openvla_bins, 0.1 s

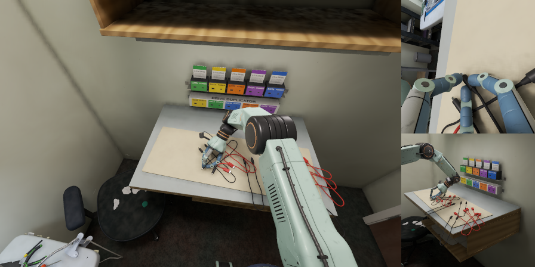R 25 150 806, -49 86 12, 42 11 90, 12, tips 0 -19 146, 11 2 144, -11 2 145. Base. Head 8 50. Camera 1554, 0 -64 -77

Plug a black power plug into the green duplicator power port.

128 125 125 128 128 128 0 128 128 128 128 128 128 128 128 128 128 128 128 128 128
